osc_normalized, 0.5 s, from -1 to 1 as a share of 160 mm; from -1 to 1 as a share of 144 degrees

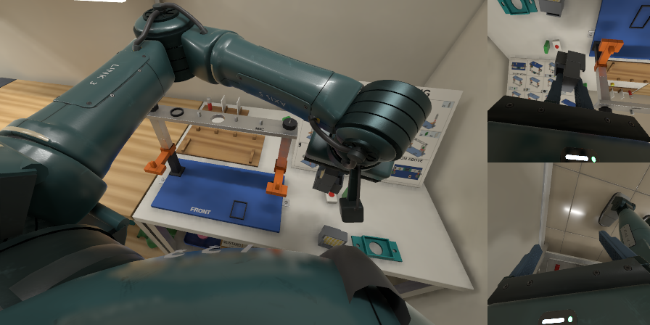R 138 -355 429, 0 -1 -100, -66 75 -1, 110. L 402 -13 1028, 50 1 -87, -2 100 0, 23. Base. Head 26 49. Camera 100 34 1328, 59 29 -75, 44 -90 0

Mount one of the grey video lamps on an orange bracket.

[0.000, 0.000, 0.000, 0.000, 0.000, 0.000, -1.00, 0.000, 0.000, 0.000, 0.000, 0.000, 0.000, 1.00, 0.000, 0.000, 0.086, 0.000, 0.000]
